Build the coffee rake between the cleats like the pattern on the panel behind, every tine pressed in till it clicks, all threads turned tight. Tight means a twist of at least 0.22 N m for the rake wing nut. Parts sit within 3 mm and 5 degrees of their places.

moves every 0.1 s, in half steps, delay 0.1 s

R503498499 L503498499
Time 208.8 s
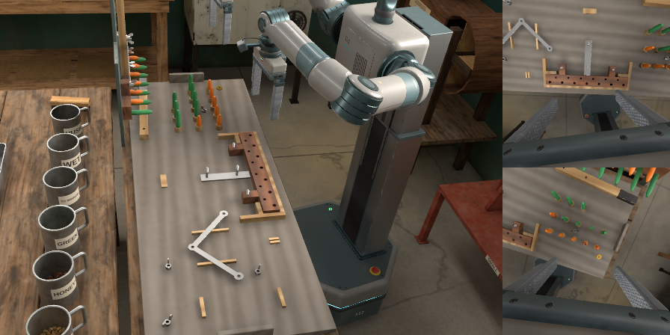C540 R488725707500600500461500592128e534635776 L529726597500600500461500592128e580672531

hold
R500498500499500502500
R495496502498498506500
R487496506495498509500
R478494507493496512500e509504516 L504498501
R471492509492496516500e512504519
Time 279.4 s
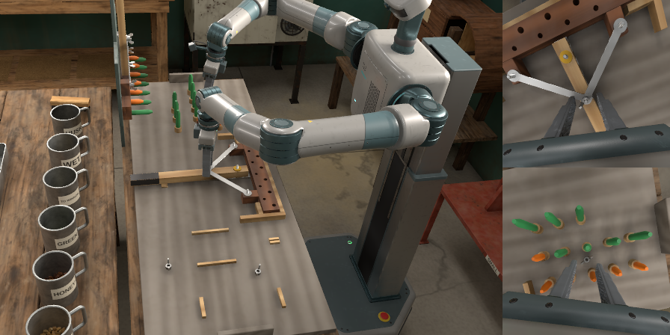C540 R480780684486599502514500599042e537707754 L488786589500600499475499403048e537701521

L502498498500636500500
L502498498500628500500
L502498500500592500500
hold
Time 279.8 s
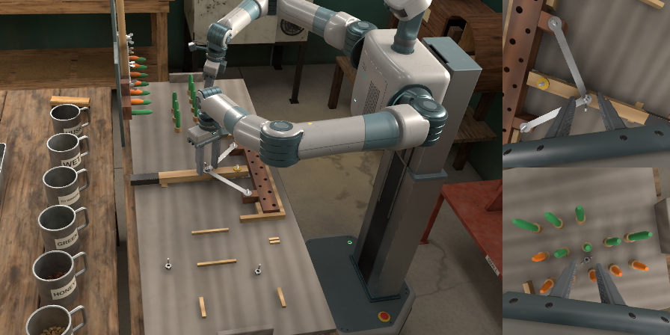C540 R480780684486599502514500599042e537707754 L488786589500600500417500445048e537702521

hold
L504498499500502500460
L504498499500500500460
L502498498500500500469
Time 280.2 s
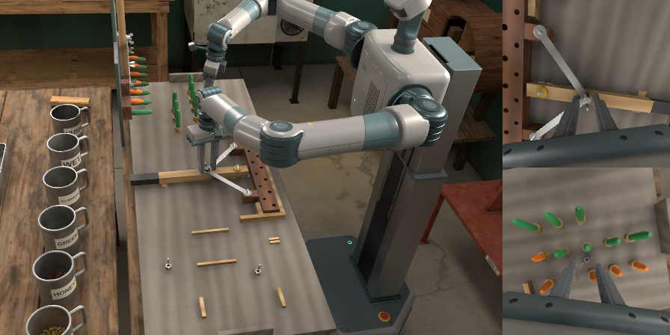C540 R480780684486599502514500599042e537707754 L488786589500600500413500450015e537702521

hold
L502498498500506500500
L502498498500542500500
L502498498500584500500e500502502
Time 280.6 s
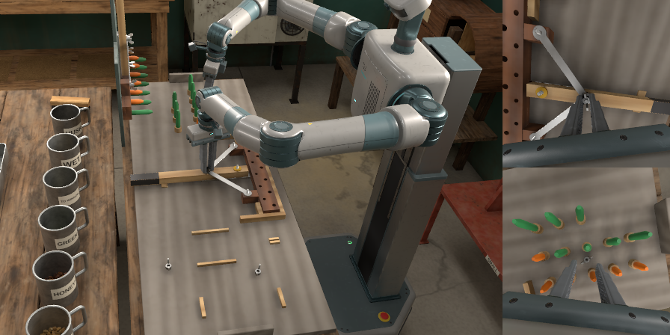C540 R480780684486599502514500599042e537707754 L488786589500600500410500455015e537702521

L502498498500618500500
L504498499500630500500
L504498499500632500500
L504498499500632500500
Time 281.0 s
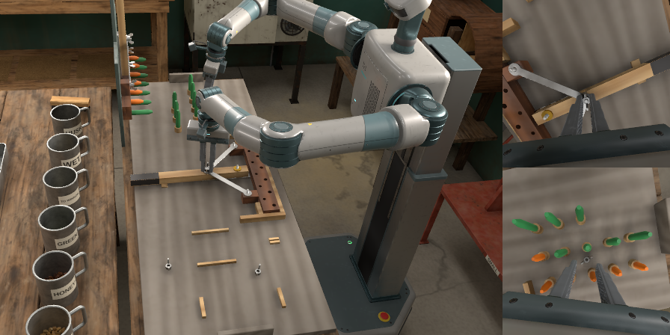C540 R480780684486599502514500599042e537707754 L488786589500600500403500525015e537703521

L504498499500632500500
L504498499500632500500
L504498499500632500500
L504498499500634500500
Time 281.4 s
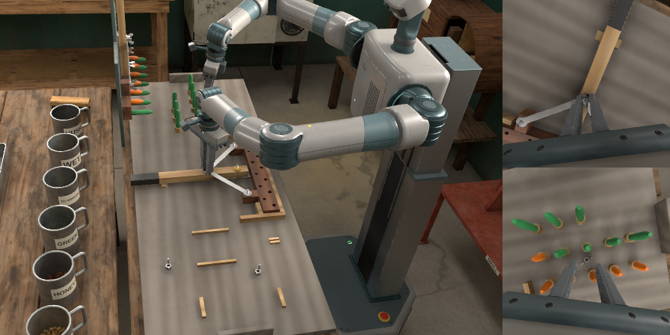C540 R480780684486599502514500599042e537707754 L488786589500600500448500585015e537704520

L504498499500634500500
L504498499500634500500e497502504
L502498498500632500500
L502498498500624500500
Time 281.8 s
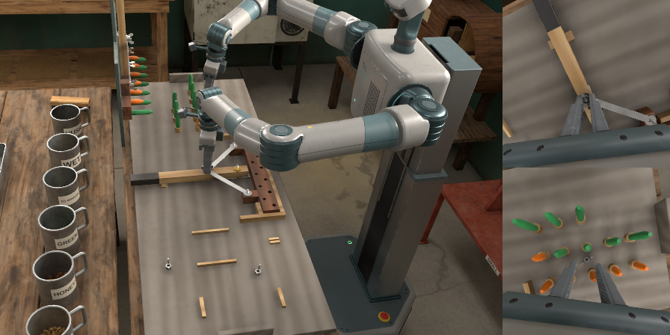C540 R480780684486599502514500599042e537707754 L488786589500600500523500597014e537704520

L502498498500590500500
L502498498500550500500
hold
hold
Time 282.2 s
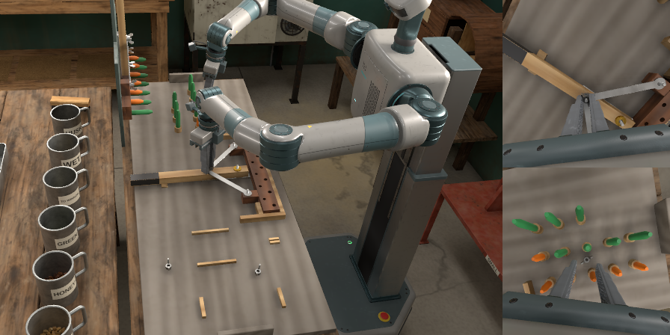C540 R480780684486599502514500599042e537707754 L488786589500600500557500582014e537704520

hold
L502498498502504500520
hold
hold
L502498498500502500500
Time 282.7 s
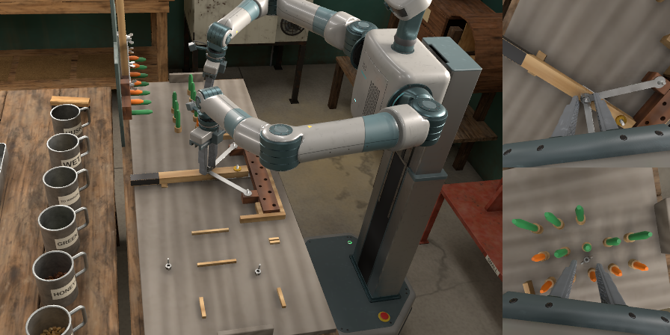C540 R480780684486599502514500599042e537707754 L488786589500600500558500581034e537704520

hold
hold
hold
hold
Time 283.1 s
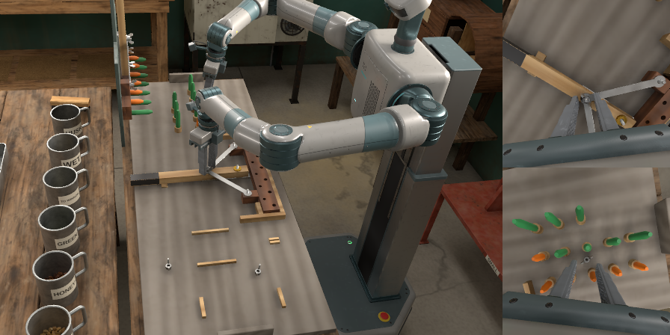C540 R480780684486599502514500599042e537707754 L488786589500600500559500581034e537704520

L502490498
L503456496
L501420492500494500500
L497412469500478500500
L492432442500458500500
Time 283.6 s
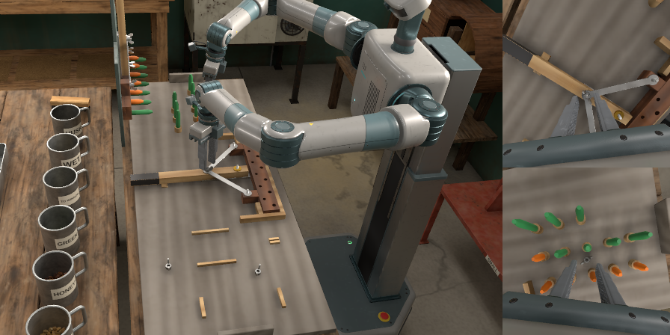C540 R480780684486599502514500599042e537707754 L488776588500600500556500583034e538699519

L484466406500436500500
L479492385500420500496
L476506372500412500500e533498437
L476510370500408500500
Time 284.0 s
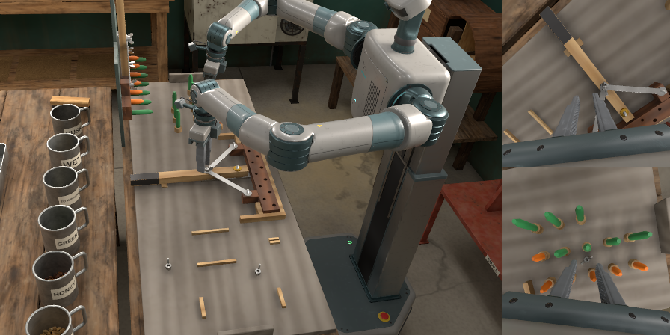C540 R480780684486599502514500599042e537707754 L484773571500600500517500599030e543697509

L476510370500408500500
L476510370500408500500
L476512368500408500500
L476510368500408500500
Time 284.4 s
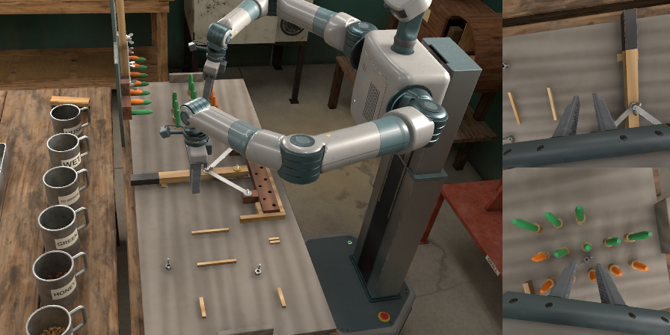C540 R480780684486599502514500599042e537708754 L480775549500600500463500593030e549697499

L476510368500408500500
L476510370500410502500
L476510370498410502500
L476510370498410502500
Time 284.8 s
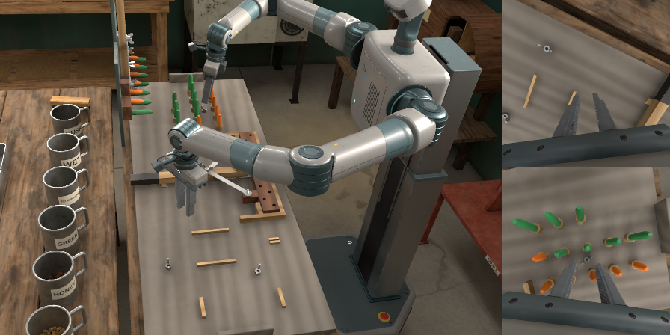C540 R480780684486599502514500599042e537708754 L475777527500600501421500561030e554699492

L476510368498408500500
L476512370500408500500
L476512370500408500500
L479510377500414502500
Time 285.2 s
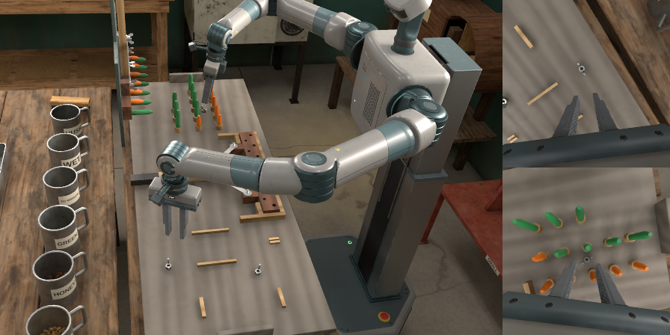C540 R480780684486599502514500599042e537708754 L471779504501600501401501511030e555702491

L487504412498438502500
L494502454
hold
L502498500
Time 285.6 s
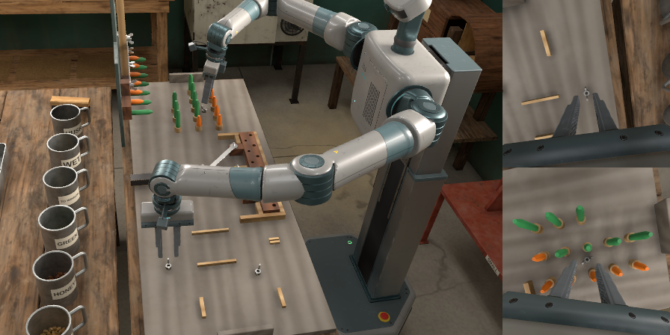C540 R480780684486599502514500599042e537708754 L469780493500600500401500483030e554703492

hold
hold
L502522502
L501546504e489522514
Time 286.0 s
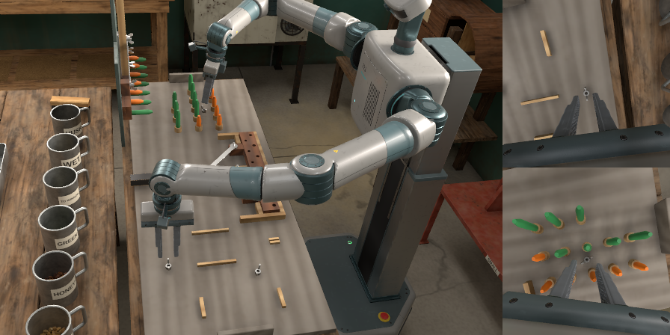C540 R480780684486599502514500599042e537708754 L469781493500600500401500484030e554703491

L503560507
L503556505
L504548503
L504542499
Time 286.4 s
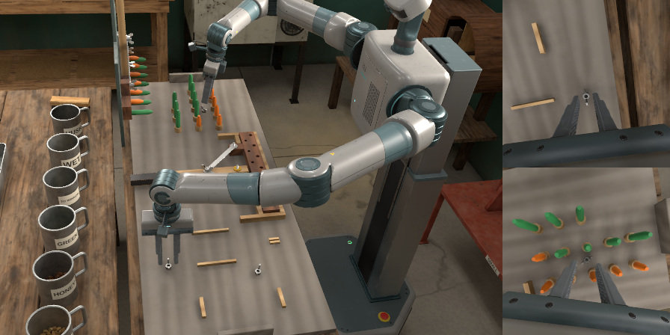C540 R480780684486599502514500599042e537708754 L469791494500600500401500484030e553708493

L502526498
hold
L502502500
L504498501500500500470
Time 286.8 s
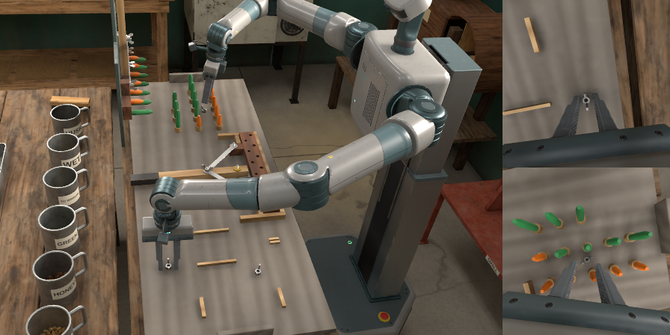C540 R480780684486599502514500599042e537708754 L468794494500600500401500484030e553710493

L504498501
hold
hold
L504492501
L504456503
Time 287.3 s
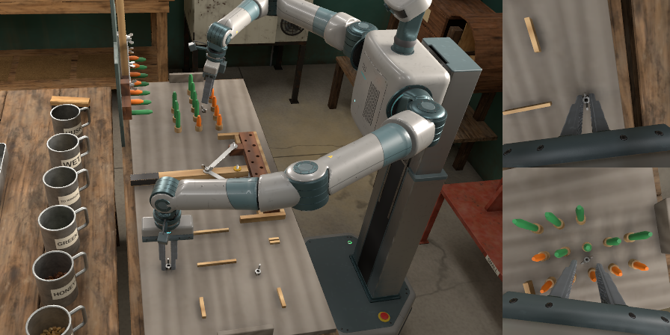C540 R480780684486599502514500599042e537708754 L469794494500600500401500484015e553710493

L508420510
L520412536
L537432567
L550464596
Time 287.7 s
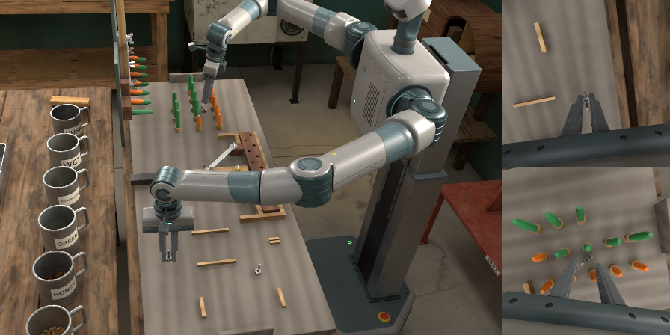C540 R480780684486599502514500599042e537708754 L470783497500600500401500484015e556702490

L557482614
L562492622
L564494625
L566494625e497482506
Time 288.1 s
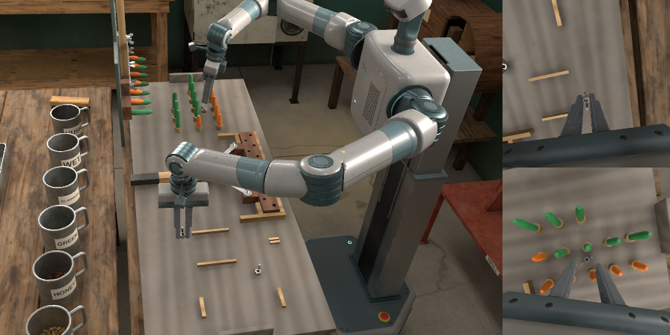C540 R480780684486599502514500599042e537708754 L479780516499600499401499484015e559699486

L564494625
L564494625
L563494627
L564494625
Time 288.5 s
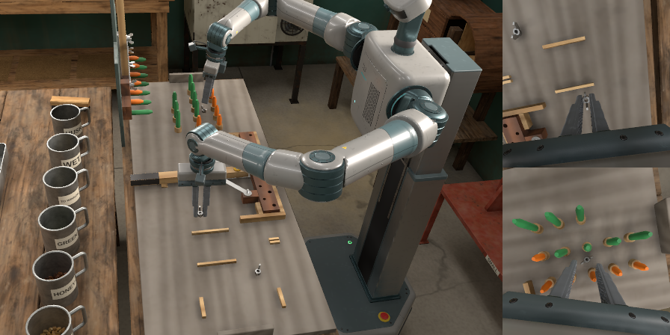C540 R480780684486599502514500599042e537708754 L489779537500600499401499484015e557696488

L564494625
L564494623
L564494623
L564494623
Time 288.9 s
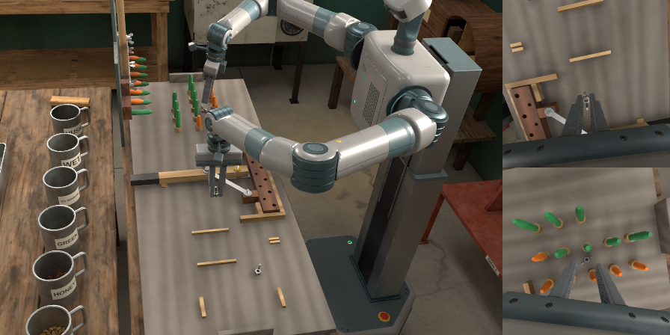C540 R480780684486599502514500599042e537708754 L500778558500600499401500484015e552695495

L564494623e459490560
L562494622e455488571
L559494616
L542496583
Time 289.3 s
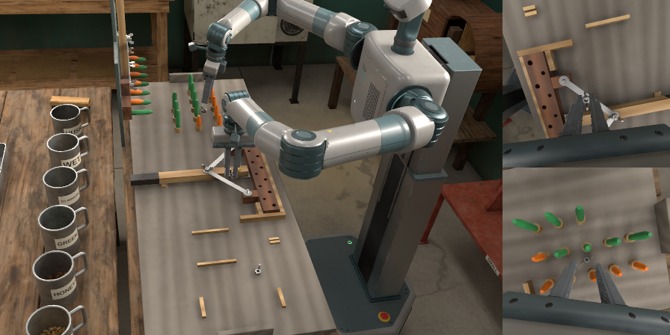C540 R480780684486599502514500599042e537708754 L510778579500600499401500484015e545692506

L525498543
L508498510502500500500
hold
hold
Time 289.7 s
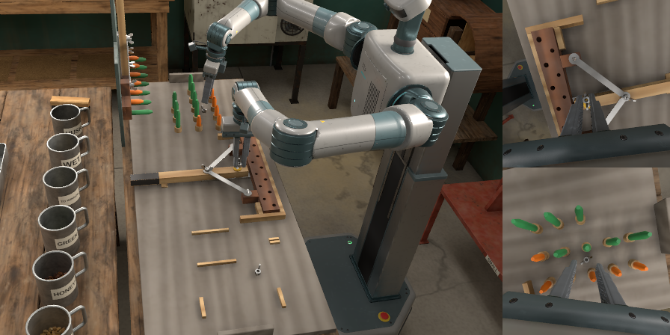C540 R480780684486599502514500599042e536708754 L514778587500600500401500484015e543692509

hold
L498512524
L494524544
L494532546
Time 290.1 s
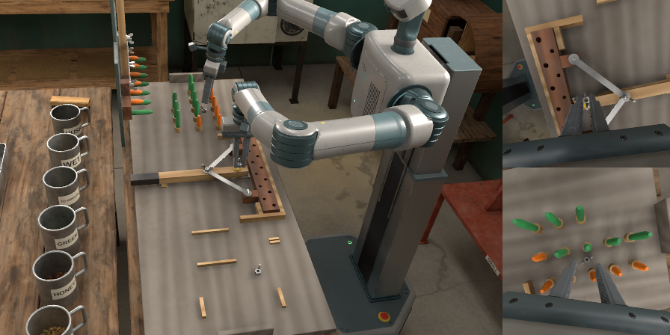C540 R480780684486599502514500599042e537708754 L513778589500600500401500484015e541694512

L496528532
L500524512
L504520503502508500500
L504514499502546500500
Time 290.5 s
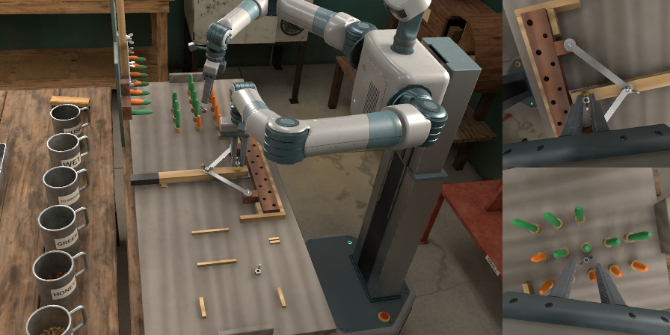C540 R480780684486599502514500599042e537708754 L512784595500600500401500484015e539697516

L502506498500590500500
L502502498500622502500e497506506
L502502498500636502500
L502502498500640500500
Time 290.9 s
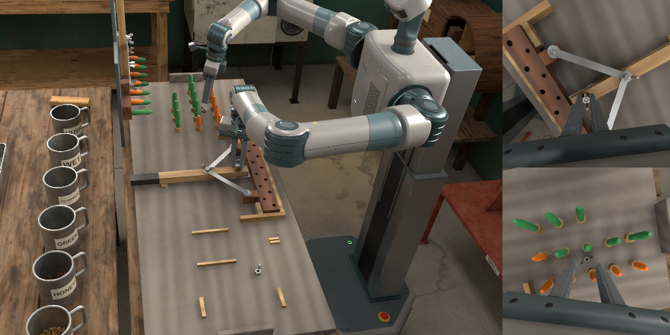C540 R480780684486599502514500599042e536707754 L513785595500600500406500533015e539698516

L502502498500642500500
L502502498500642500500
L502502498500634500500e500500502
L502502500500596500500
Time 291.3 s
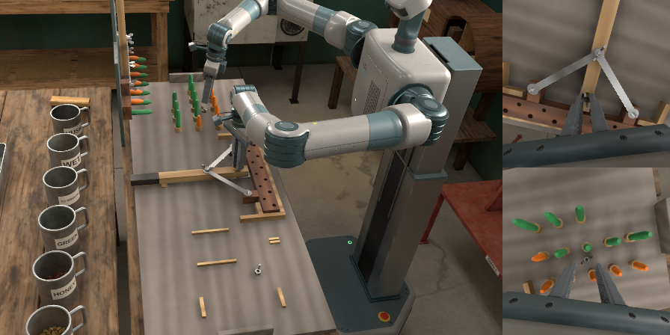C540 R480780684486599502514500599042e536707754 L513785594500600500460500592015e539698516

hold
hold
hold
hold
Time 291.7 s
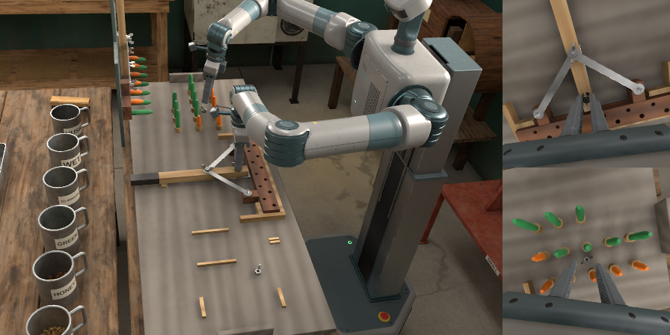C540 R480780684486599502514500599042e537708754 L513785594500600500490500600015e539698516

L500502500500502500521
hold
hold
L502498498
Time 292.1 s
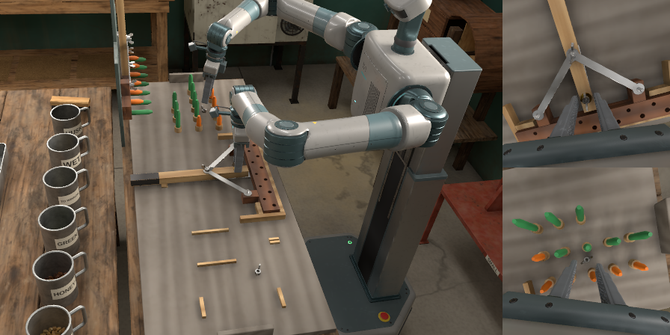C540 R480780684486599502514500599042e537708754 L512785595500600500491500600036e539698516

L504494499
L512486500
L514478502500498500500
L497480504500490500500
